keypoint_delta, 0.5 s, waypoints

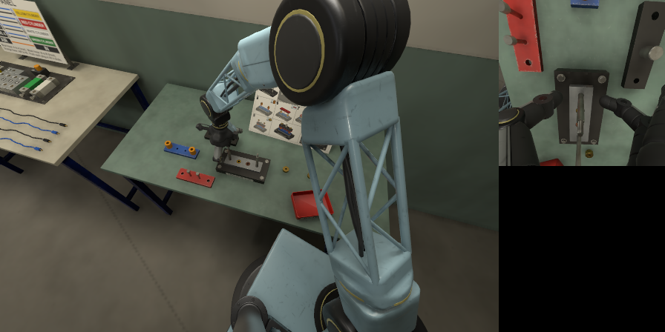R -106 729 506, 0 100 0, 30 0 95, 59, tips 0 -43 170, 30 125 157, 0 39 167, -30 124 157. Camera 821, 0 86 51, 100 0 0

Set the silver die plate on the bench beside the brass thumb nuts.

R572518478501500504498500495t500501496i500500501m500501501r500500500
